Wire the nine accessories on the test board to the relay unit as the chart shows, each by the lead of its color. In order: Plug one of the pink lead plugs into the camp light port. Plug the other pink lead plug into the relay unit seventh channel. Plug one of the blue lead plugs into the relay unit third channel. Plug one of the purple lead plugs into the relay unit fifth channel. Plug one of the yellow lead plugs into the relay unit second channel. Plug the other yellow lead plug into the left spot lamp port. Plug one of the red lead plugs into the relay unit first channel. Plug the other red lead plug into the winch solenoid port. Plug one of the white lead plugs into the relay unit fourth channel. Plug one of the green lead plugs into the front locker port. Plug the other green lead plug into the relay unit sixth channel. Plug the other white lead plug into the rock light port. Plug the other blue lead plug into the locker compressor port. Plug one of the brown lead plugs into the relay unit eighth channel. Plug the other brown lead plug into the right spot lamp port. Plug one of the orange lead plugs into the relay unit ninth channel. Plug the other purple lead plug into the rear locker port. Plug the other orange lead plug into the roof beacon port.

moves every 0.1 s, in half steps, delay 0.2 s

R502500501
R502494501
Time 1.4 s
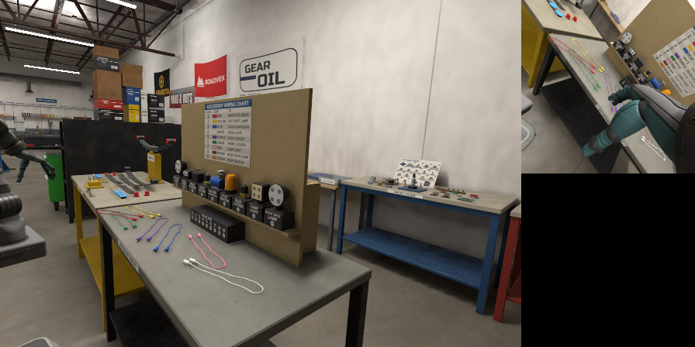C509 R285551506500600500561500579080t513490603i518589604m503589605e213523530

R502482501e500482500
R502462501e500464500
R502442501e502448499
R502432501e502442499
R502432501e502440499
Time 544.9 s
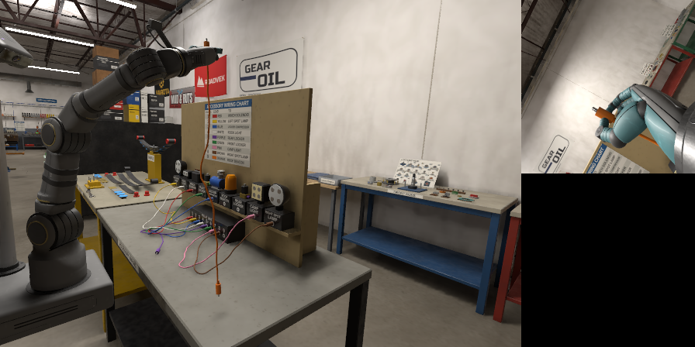C509 R462445441494459591600500506003t515527590i515547591m506538553e376505424

R515502500500510500500
R527504501498518501500
R542506501498528501500
R552508501496536501500
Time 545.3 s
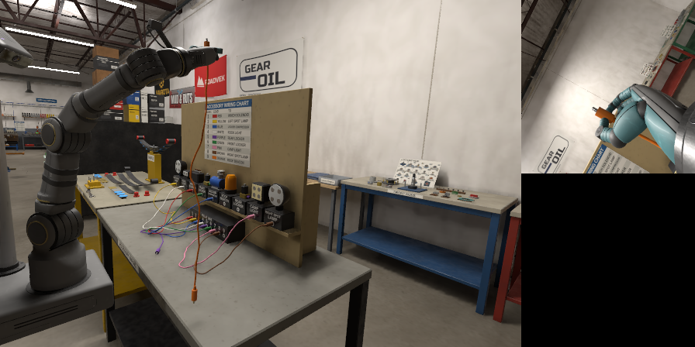C509 R463445441495459591600500505003t515527590i515547591m506538553e375505424

R558508501496540501500
R558510501496544501500
R558510501496544501500
R557510503496542501500
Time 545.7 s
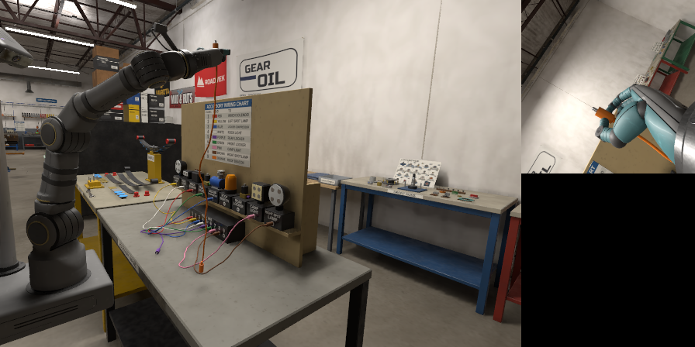C509 R471447441512461591599500487003t515527590i515547591m506538553e374505425

R552514507496534501500
R544516511496526501500
R533518514
R525520516499510502500
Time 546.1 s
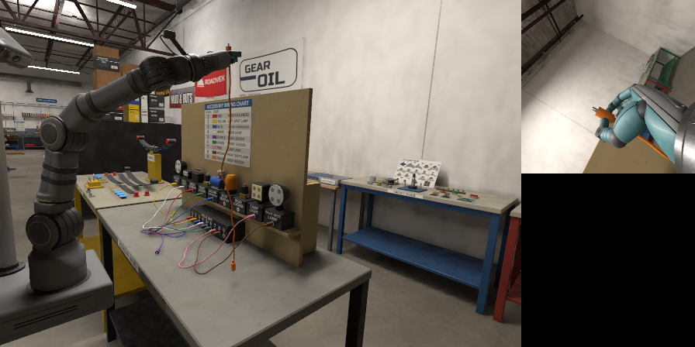C509 R479448442528462588595500469003t515527590i515547591m506538553e374505426

R519520518499506502500
R515520517
R511520518498500501500
R511520518498500501500
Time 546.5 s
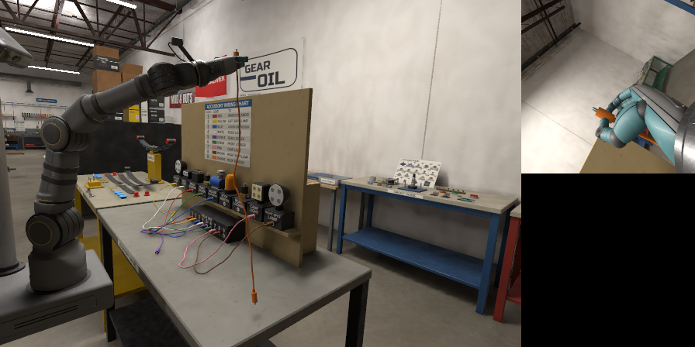C509 R483451444535464586593500462003t515527590i515547591m506538553e374505427

R511520520496498501500
R511520520
R510522522497498503500
R509522527497498503500
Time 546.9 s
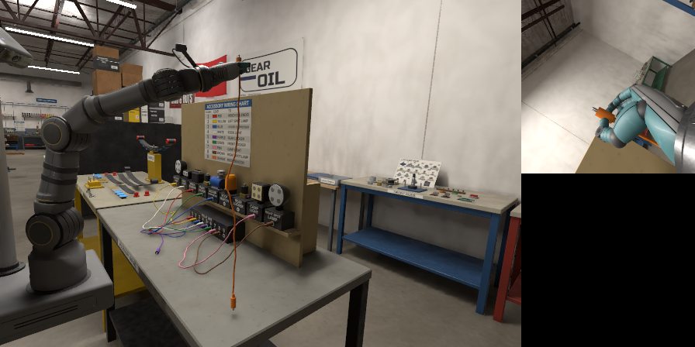C509 R485454446535465587593500462003t515527590i515547591m506538553e373505427

R508522531496496501500
R507524535494494502500
R507524535494494502500
R506524538494494502500
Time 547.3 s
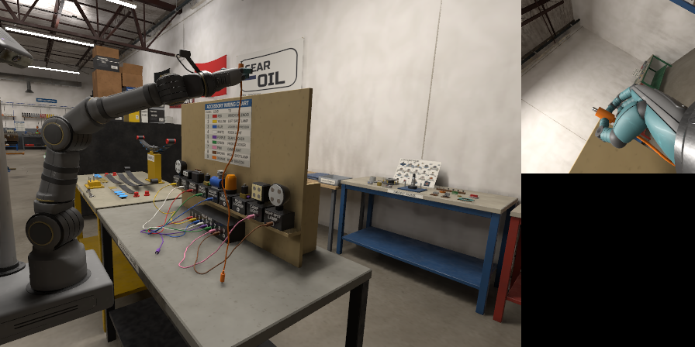C509 R486457450535467588593500463003t515527590i515547591m506538553e373505428

R504524538494494502500
R503524543493494504500
R501524551491492505500
R498526561489492505500
